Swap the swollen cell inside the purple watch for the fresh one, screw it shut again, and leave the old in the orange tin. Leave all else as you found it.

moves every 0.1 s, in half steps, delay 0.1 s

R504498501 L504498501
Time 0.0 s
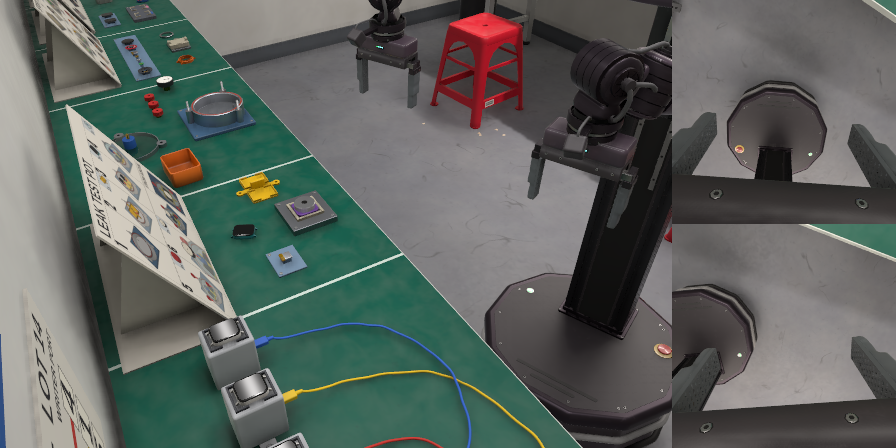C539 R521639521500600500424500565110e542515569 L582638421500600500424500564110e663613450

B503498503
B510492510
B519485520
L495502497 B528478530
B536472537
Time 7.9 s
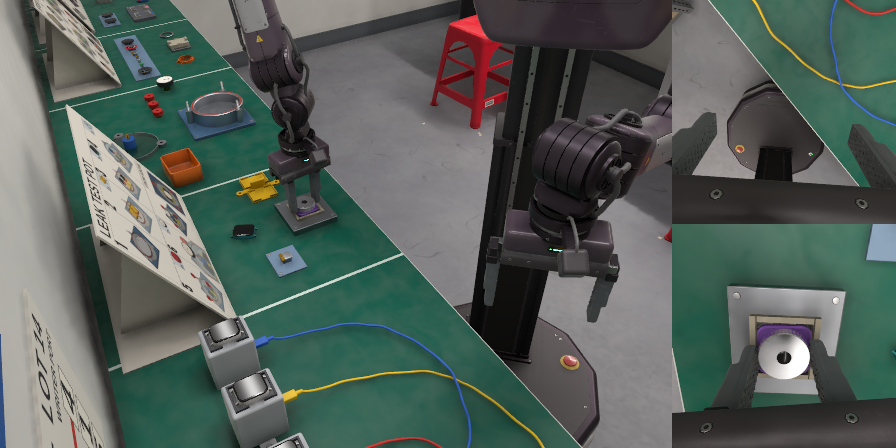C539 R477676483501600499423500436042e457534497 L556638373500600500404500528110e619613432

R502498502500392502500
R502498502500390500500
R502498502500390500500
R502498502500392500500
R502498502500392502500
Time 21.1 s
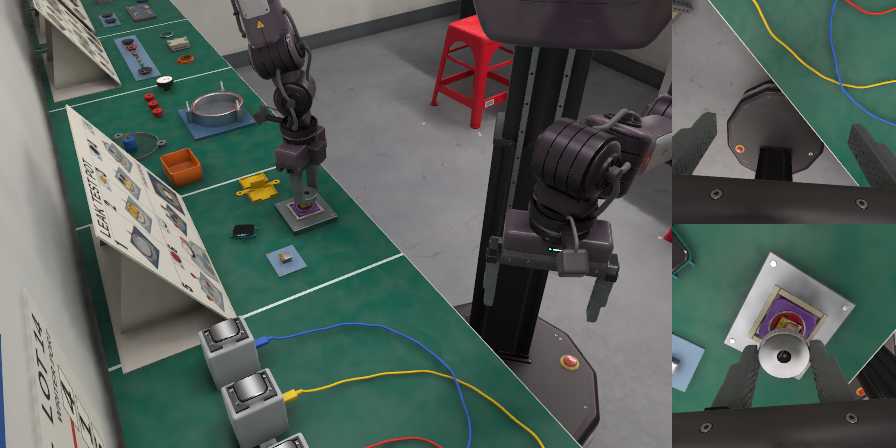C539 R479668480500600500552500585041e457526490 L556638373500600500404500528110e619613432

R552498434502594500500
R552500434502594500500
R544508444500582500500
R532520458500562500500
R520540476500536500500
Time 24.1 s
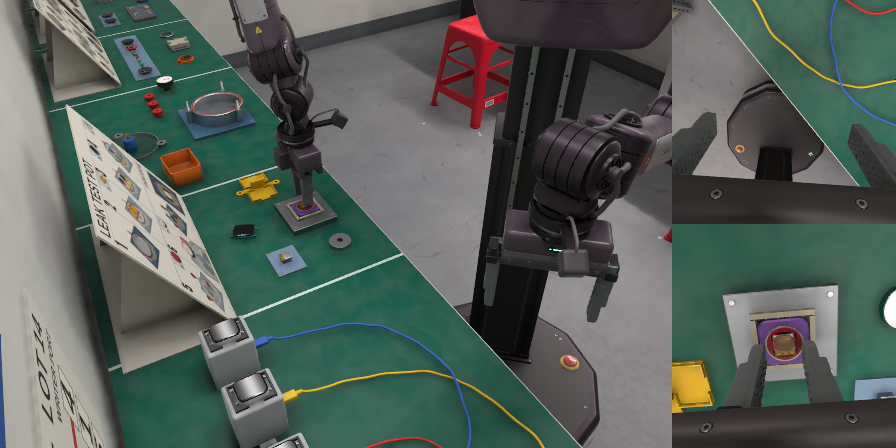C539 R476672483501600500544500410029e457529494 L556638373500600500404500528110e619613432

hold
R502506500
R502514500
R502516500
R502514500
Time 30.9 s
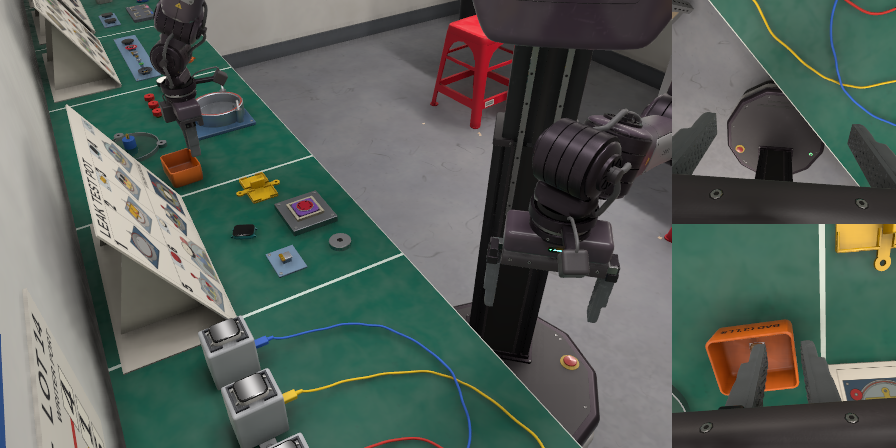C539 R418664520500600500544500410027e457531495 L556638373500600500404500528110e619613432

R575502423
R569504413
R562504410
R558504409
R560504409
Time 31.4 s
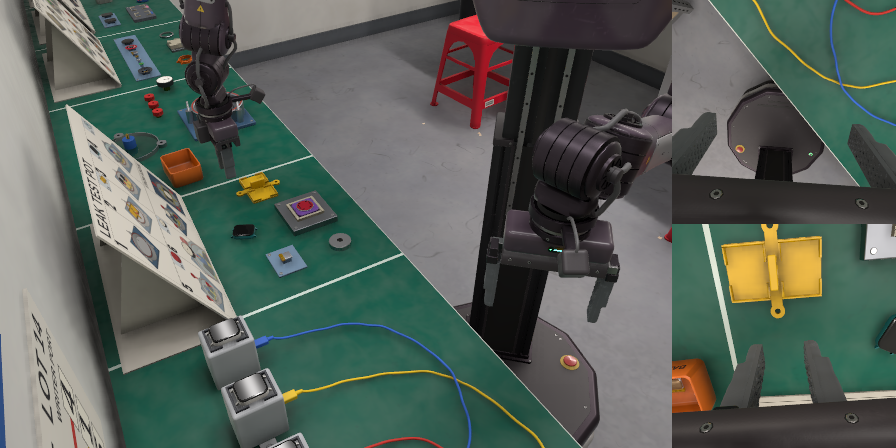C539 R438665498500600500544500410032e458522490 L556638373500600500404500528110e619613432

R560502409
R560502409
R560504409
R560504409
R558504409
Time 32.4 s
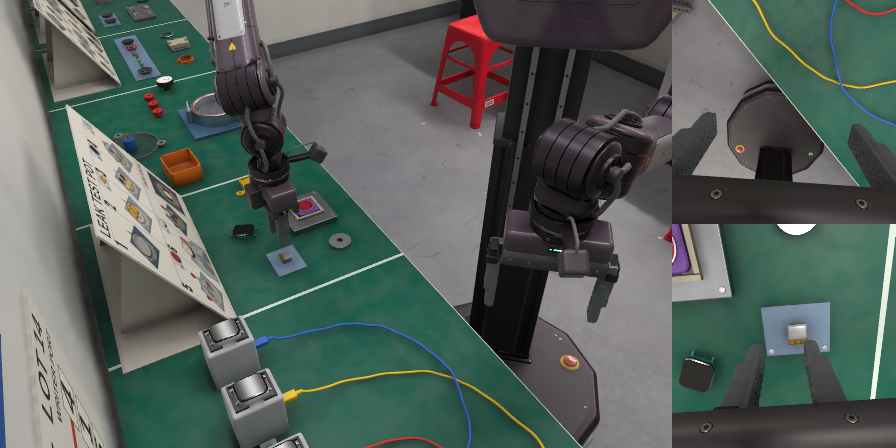C539 R468670450500600500544500410032e456543497 L556638373500600500404500528110e619613432

R504518499
hold
hold
hold
R502506500
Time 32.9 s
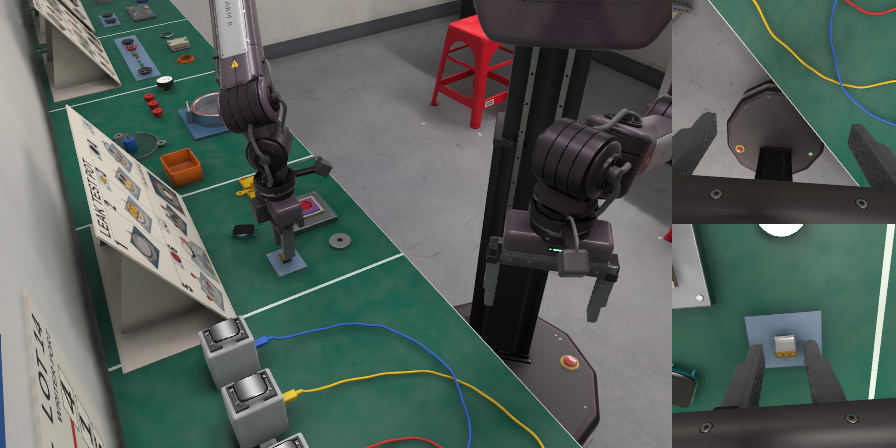C539 R469675449500600500544500410032e457550498 L556638373500600500404500528110e619613432

R502514498
R502514498
R502512500
R502506502500500502500
hold
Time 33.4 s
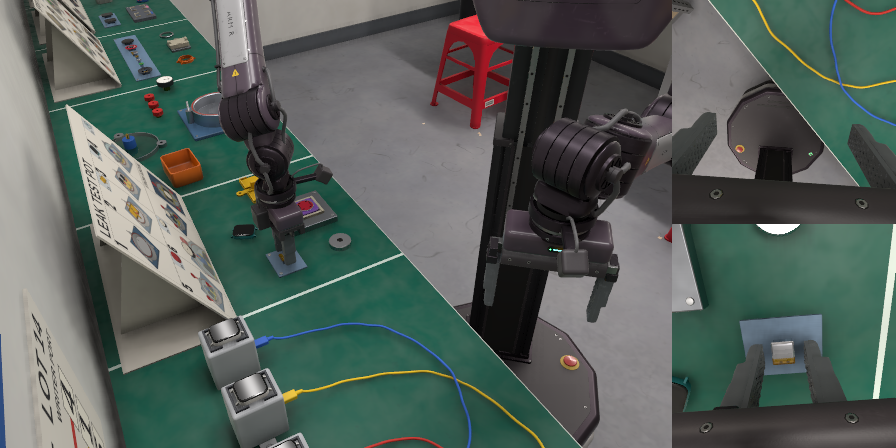C539 R469679448500600500544500410032e458554499 L556638373500600500404500528110e619613432

hold
R502498500500500500483
hold
hold
hold
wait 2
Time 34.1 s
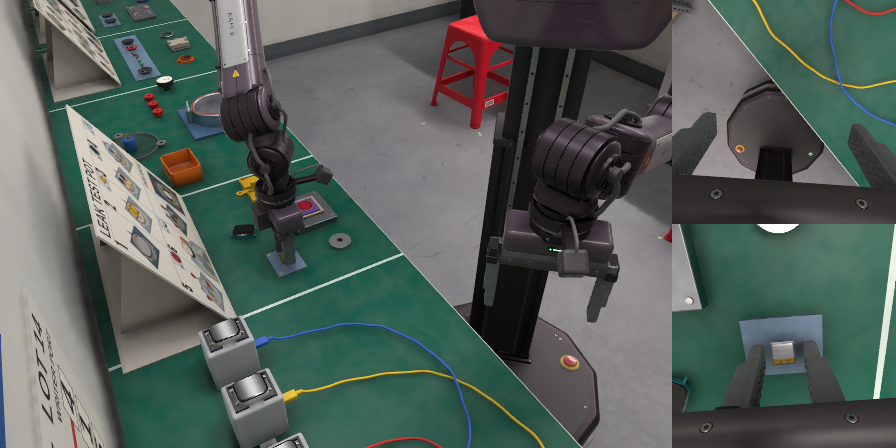C539 R469679448500600500544500410024e458554499 L556638373500600500404500528110e619613432

R502496502500500500495
R503480503
R505462507
R507456522
R513462542
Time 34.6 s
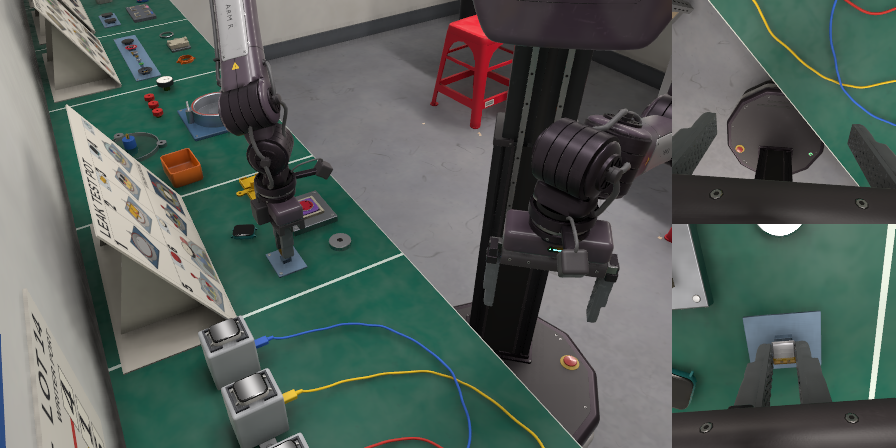C539 R469675449500600500544500410018e457549498 L556638373500600500404500528110e619613432

R517476568
R521488587
R525494598
R525496598
R520498583
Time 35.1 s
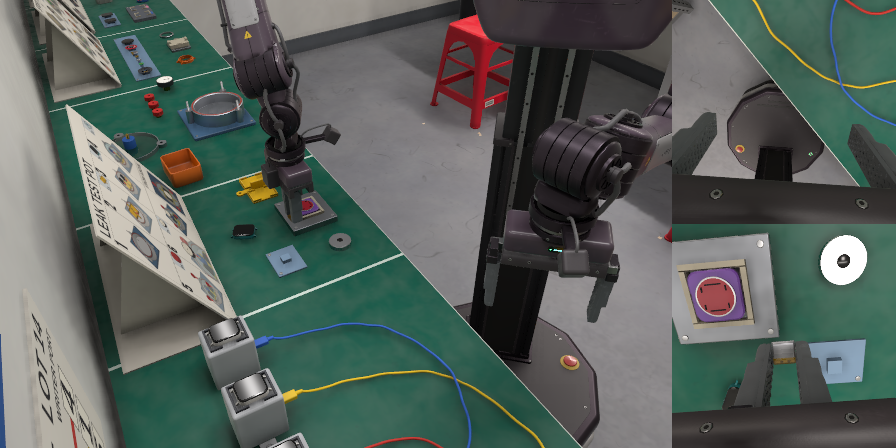C539 R473669468500600500544500410018e456529492 L556638373500600500404500528110e619613432

R516502565
R511512540
R508520520
R503514507
hold
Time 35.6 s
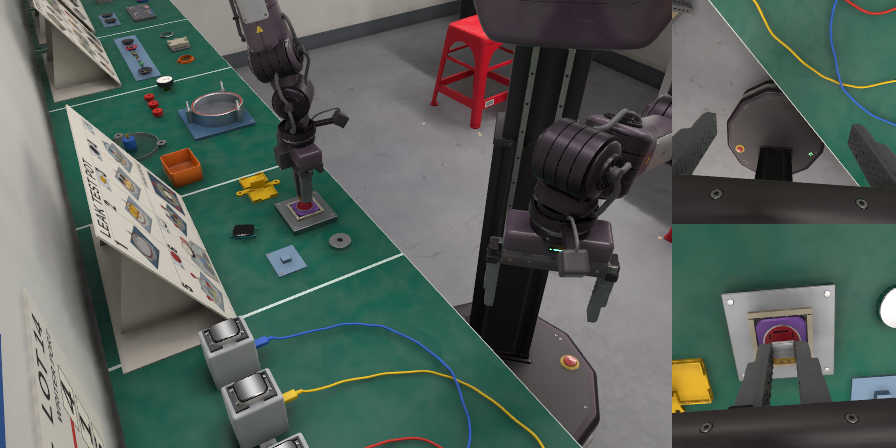C539 R477671483500600500544500410018e456529491 L556638373500600500404500528110e619613432

hold
R504498501
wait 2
R502500500
hold
R502500500
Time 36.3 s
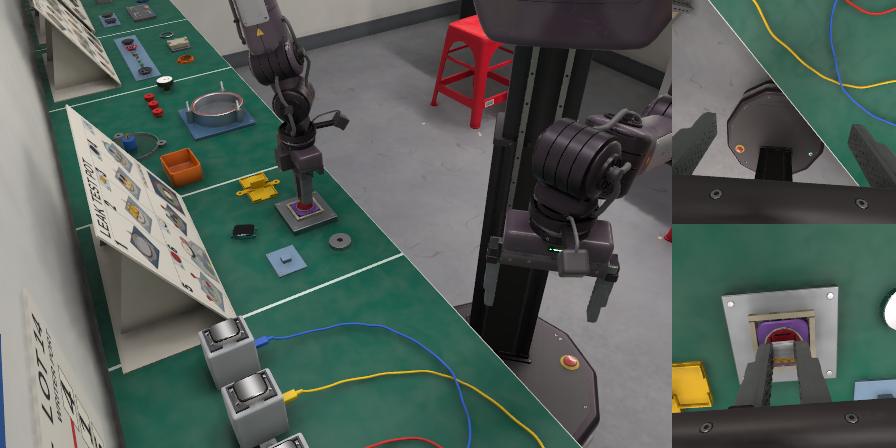C539 R477672483500600500544500410018e456530492 L556638373500600500404500528110e619613432

hold
hold
R502506502
R502514502
R502514502
R502510500
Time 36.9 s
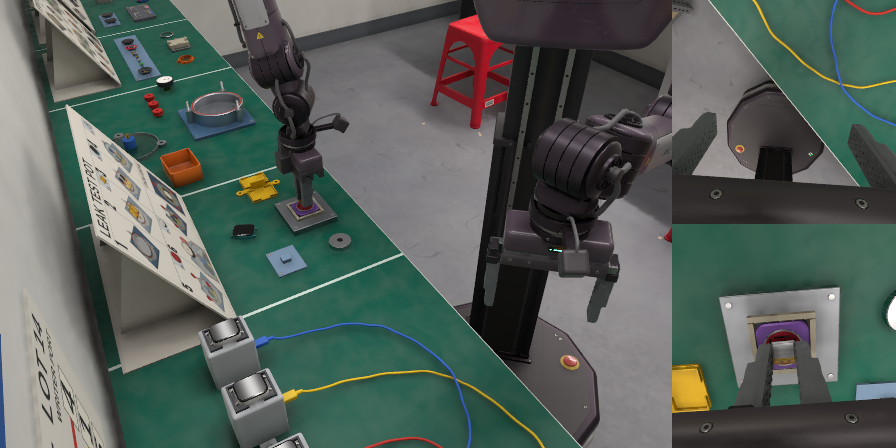C539 R477674483500600500544500410018e456532493 L556638373500600500404500528110e619613432

hold
hold
R502500502
hold
R502500502500498500510
R502500502500498500509
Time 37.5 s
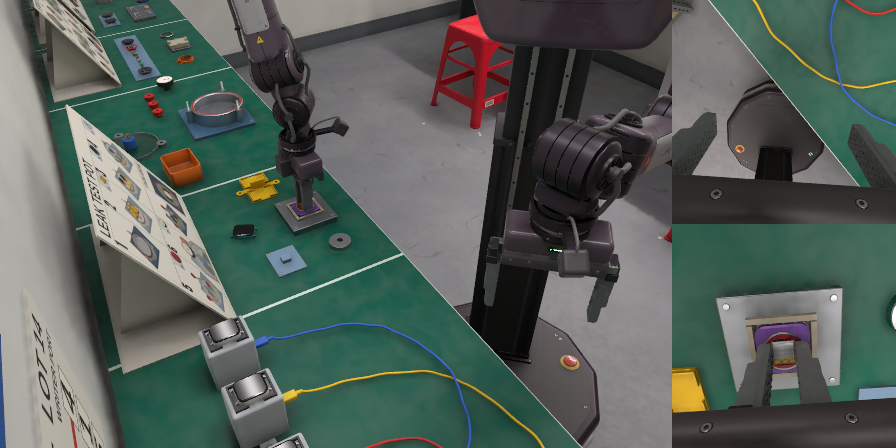C539 R477675483500600500544500410018e456533493 L556638373500600500404500528110e619613432

hold
hold
hold
hold
hold
hold
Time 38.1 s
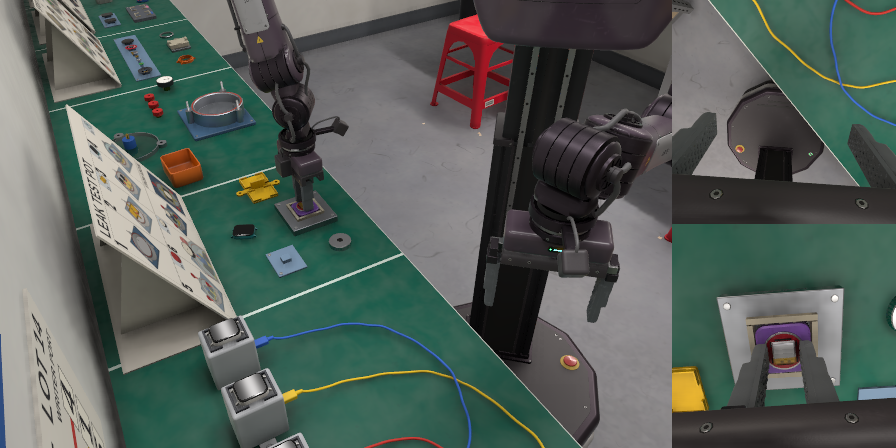C539 R477675483500600500545500411027e456533493 L556638373500600500404500528110e619613432

hold
R504498501
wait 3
R502480498498498502500
R505462495498492502526
R516464483500474500500e501470476
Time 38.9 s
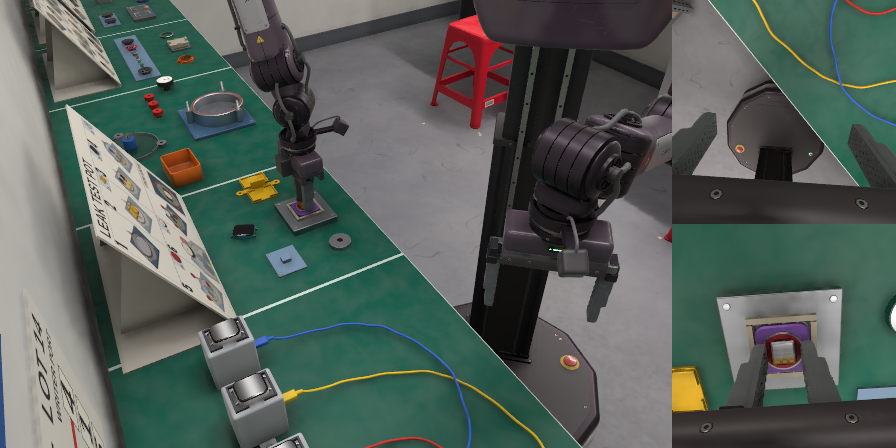C539 R477674483500600499546500411027e456532492 L556638373500600500404500528110e619613432

R528478467500452500500
R538488451500428500500 L502498500
R545496438500410500500
R550500435500404500500
R549500439500406500500
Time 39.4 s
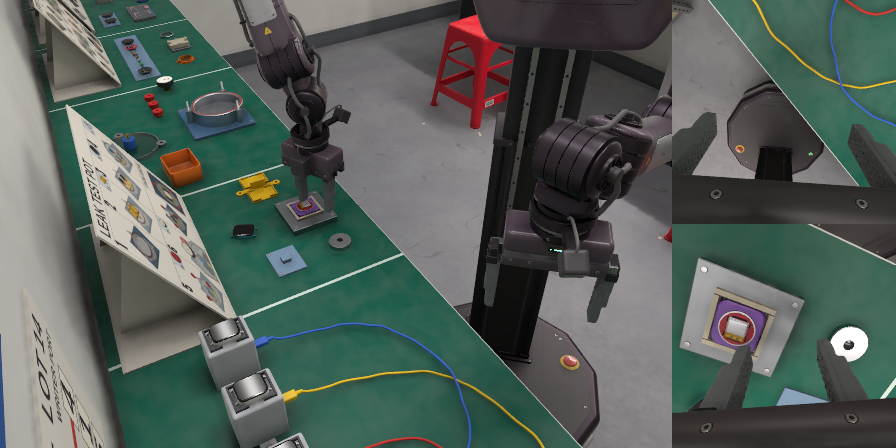C539 R485669472500600499585499448053e456530490 L556638373500600500404500528110e619613432

R540508450500422500500
R529518462500444500500
R517526479500470500500
R508528494500488500500
R504516501
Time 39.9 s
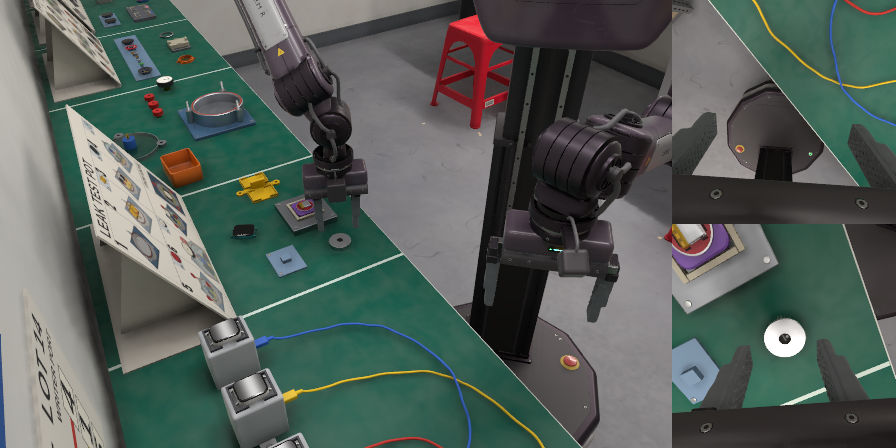C539 R494673459501600500600499508053e457548499 L556638373500600500404500528110e619613432

hold
hold
R504514501500500502500
R504528501
R502530500
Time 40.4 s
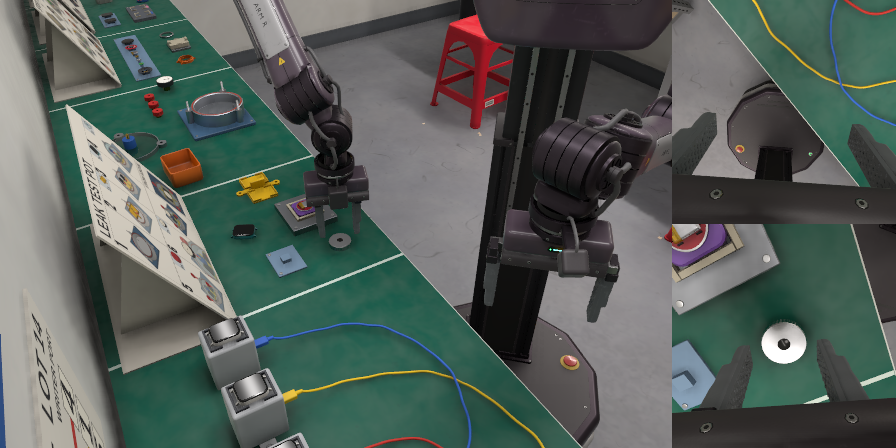C539 R494676459500600500600500510053e458552501 L556638373500600500404500528110e619613432

R500522500500500500479
R502512500
hold
hold
hold
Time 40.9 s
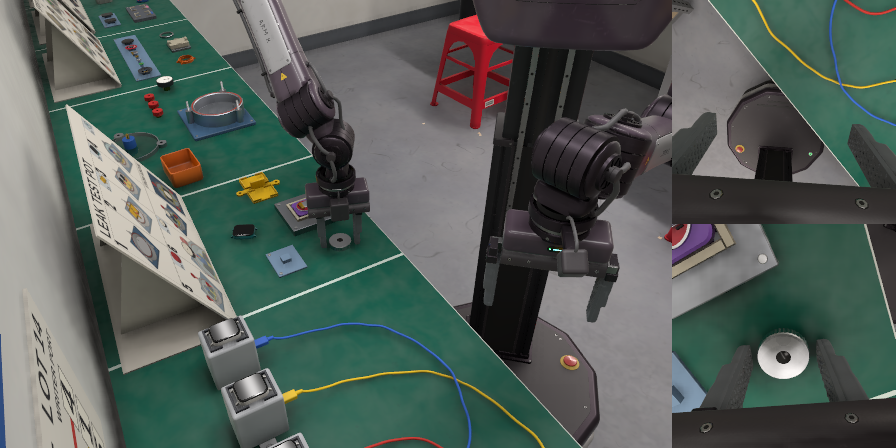C539 R494682459500600500600500510047e460558503 L556638373500600500404500528110e619613432

hold
R502496502
R502478502
R502460502
R496448509500490500500
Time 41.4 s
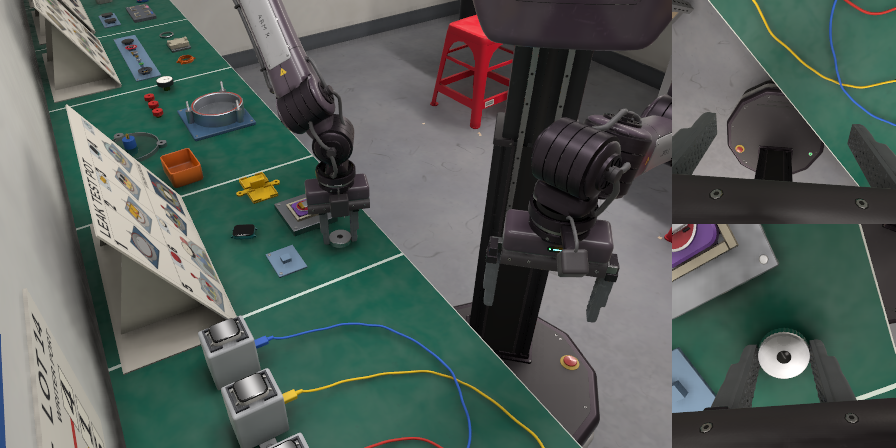C539 R494678459500600500600500510042e460556502 L556638373500600500404500528110e619613432

R487444520500474500500
R475460539500450500500
R462482557498430500500
R454494567498414500500
R449498570500408500500
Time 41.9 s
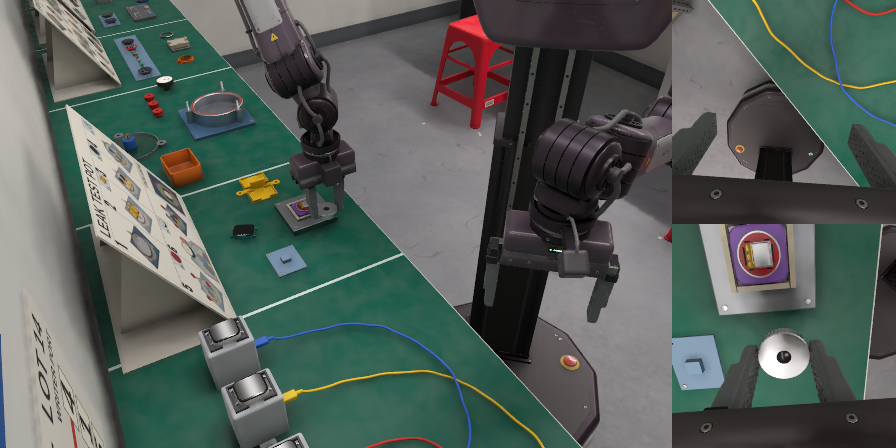C539 R487669469500600500586500552042e456534491 L556638373500600500404500528110e619613432

R457500564500418500500
R466500552500436500500
R480508534500458502500
R490516516500480502500
R498510508500494500500
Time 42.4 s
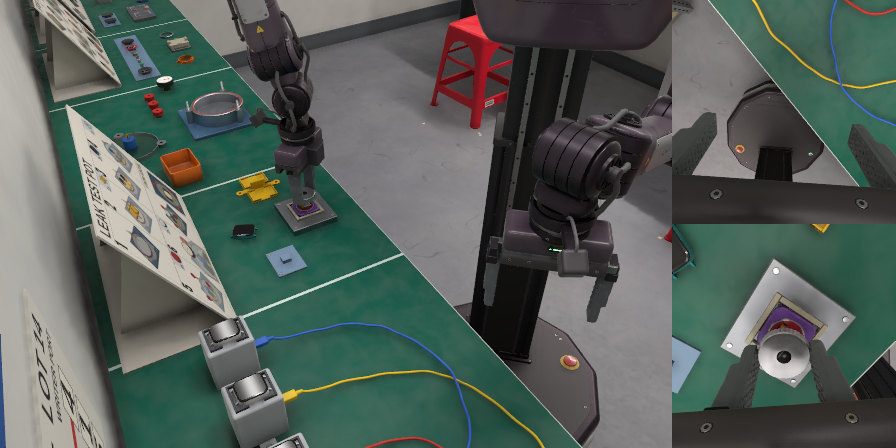C539 R477670483500600500541500591042e456527484 L556638373500600500404500528110e619613432

R502502502500498500500
hold
hold
hold
hold
R502508502
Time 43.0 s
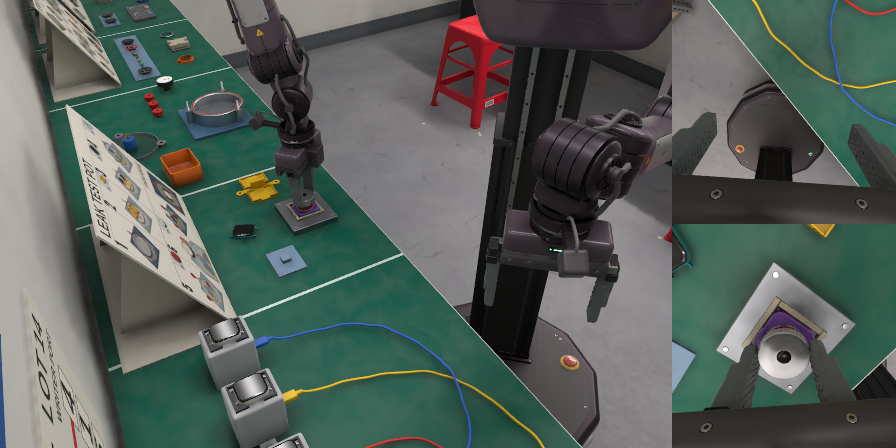C539 R477671483500600500539500592042e456528485 L556638373500600500404500528110e619613432

R502518500
R502520500
R502514502500508500500
R502506502500546502500
R502502500500586502500
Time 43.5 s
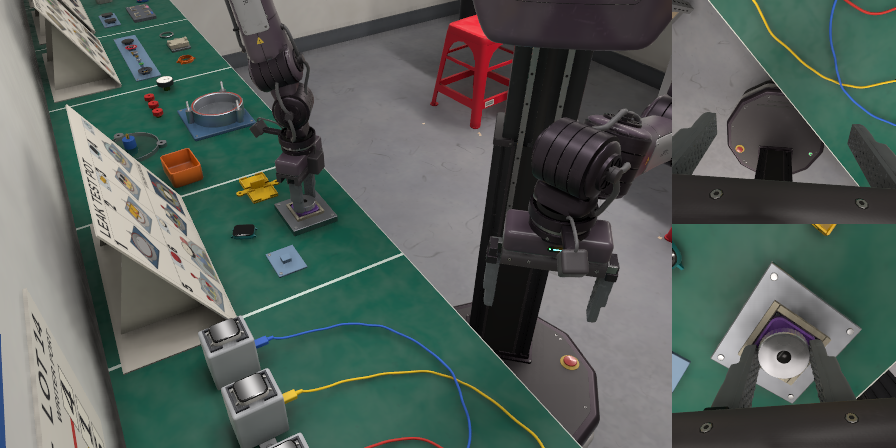C539 R477675483501600500542500591042e455533489 L556638373500600500404500528110e619613432

R502502500500606500500
R502502500500610500500
R502502500500610500500
R502502500500610500500
R502502500500608502500
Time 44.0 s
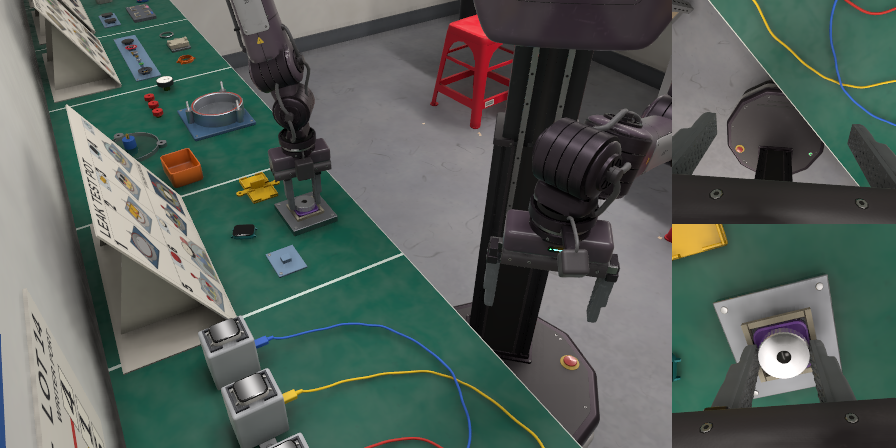C539 R477675483500600500598500519042e456533491 L556638373500600500404500528110e619613432

R504502501500608502500
R504502501500610500500
R504502501500610500500
R504502501500610500500
R504502501500610500500
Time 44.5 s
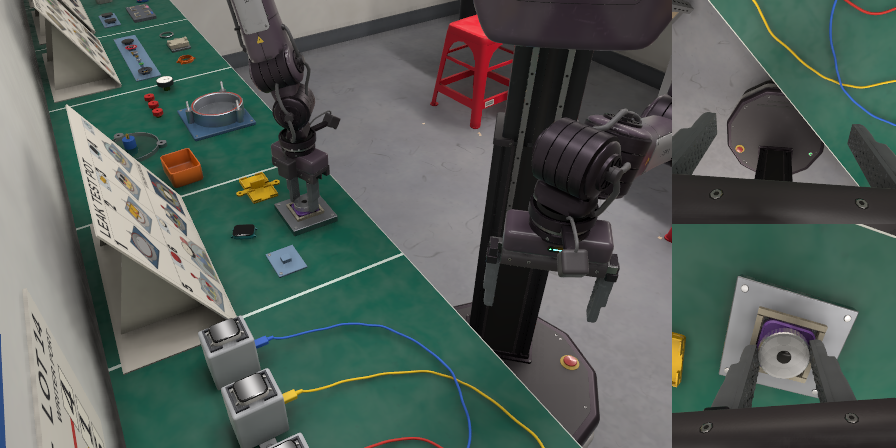C539 R476675483500600500566500425042e456533493 L556638373500600500404500528110e619613432

R504502501500610500500
R504502501500610500500
R504502501500610500500
R504502501500610500500
R504502501500610500500
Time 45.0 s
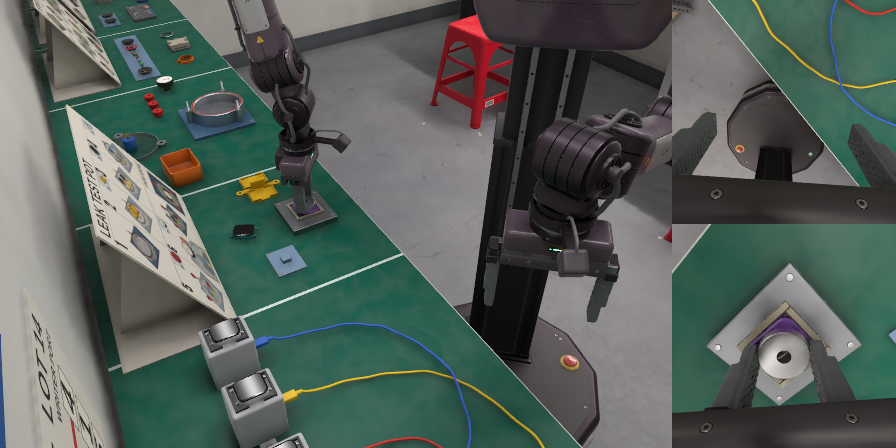C539 R476675483500600500469500405042e456533494 L556638373500600500404500528110e619613432

R504502501500610500500
R504502501500610500500
R504502501498610500500
R504502501498610500500
R504502501500610500500
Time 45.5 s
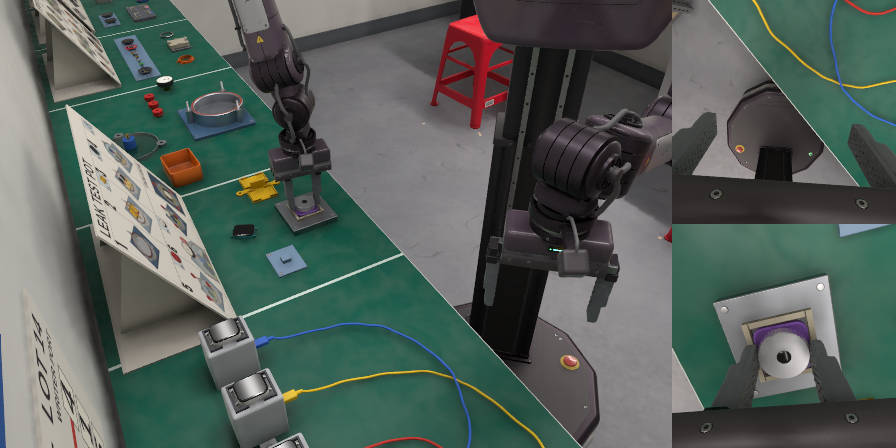C539 R477675483500600500402500480042e457533496 L556638373500600500404500528110e619613432

R504502501500608498500
R504502501498610500500
R504502501500610500500
R502502500500608500500
R502502500498610500500
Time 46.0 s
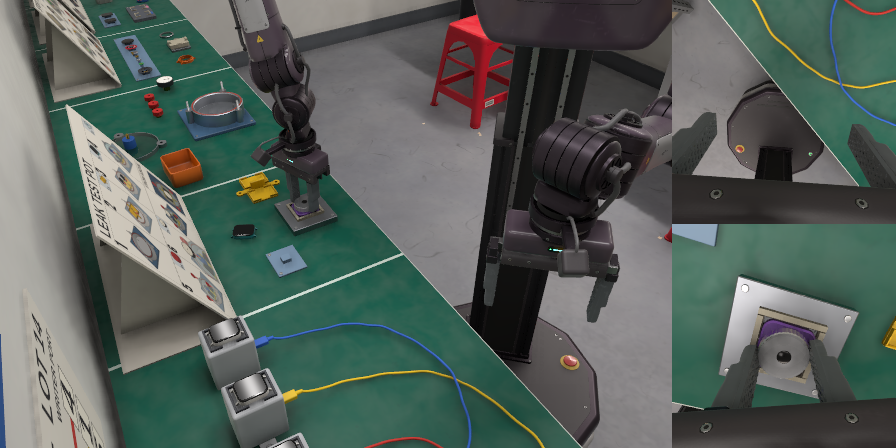C539 R477676483500600500433500574042e457534496 L556638373500600500404500528110e619613432

R502502500498604500512
R502502500500564500500
R502502500500522500500
hold
hold
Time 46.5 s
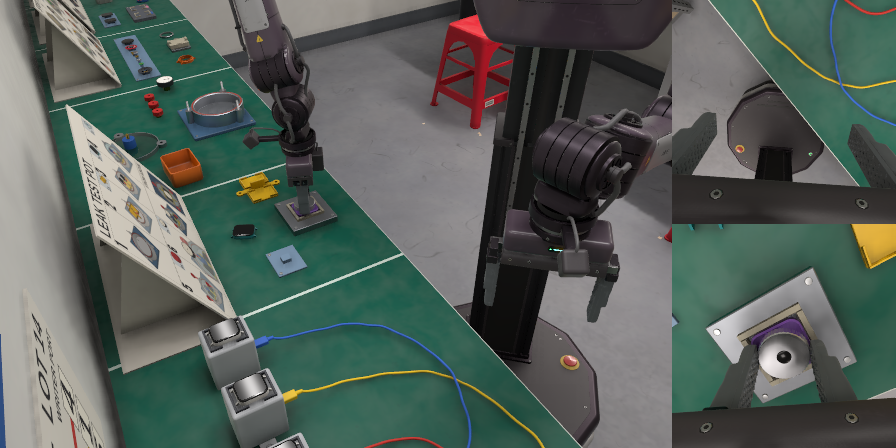C539 R477676483500600500497500600050e457534497 L556638373500600500404500528110e619613432

hold
R503498503500492500500
R503498503500454500500
R502498500500412500500
R502498500500394500500
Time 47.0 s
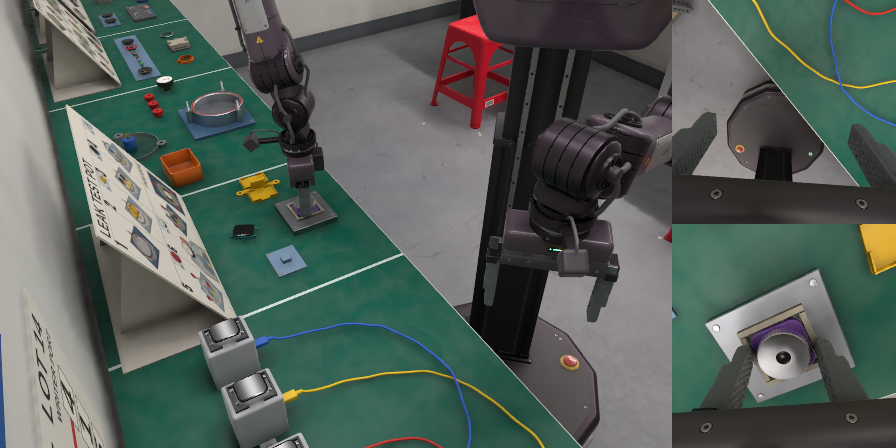C539 R477676483501600500482500598054e457534497 L556638373500600500404500528110e619613432

R502498500500392500500
R502498500500392500500
R502498502498392500500
R502498502498392500500
R502498500500390502500
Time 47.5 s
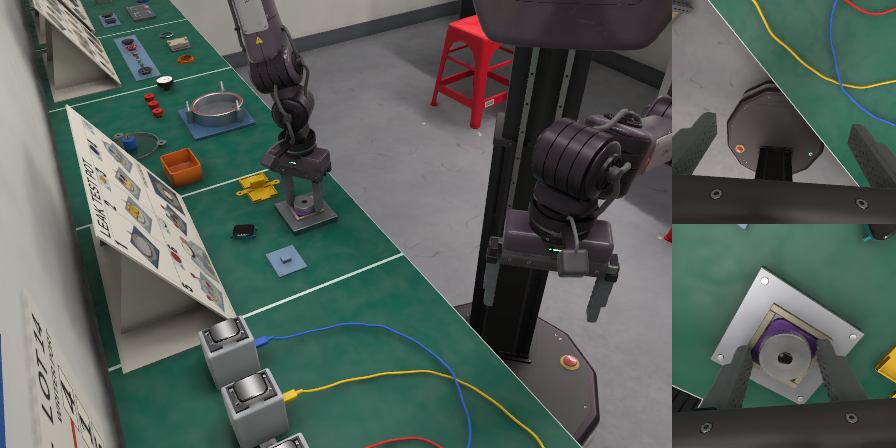C539 R477676483501600500406501535054e457534496 L556638373500600500404500528110e619613432

R502498500500390502500
R503500503500392500500e496498489
R502500500500392500500
R502498502500392500500
R502498500500392500500
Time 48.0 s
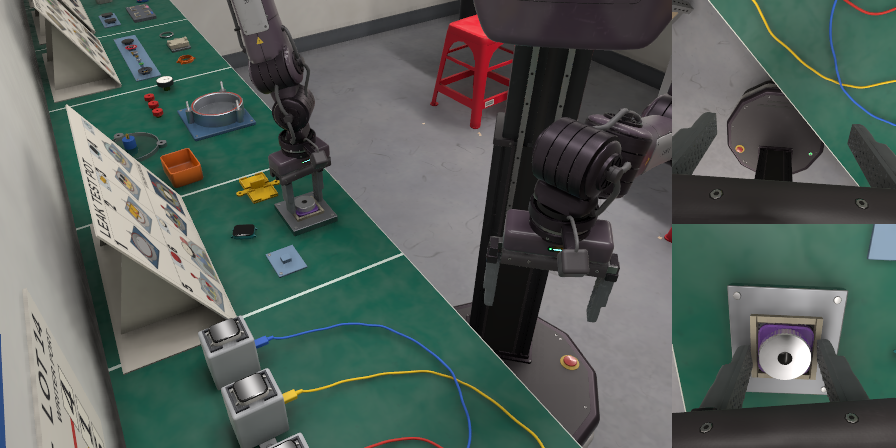C539 R477676483500600501423501436054e456534494 L556638373500600500404500528110e619613432

R504498501500392500500
R504498501500392500500
R502498502498392500500
R502498502498392500500
R502498500500390502500
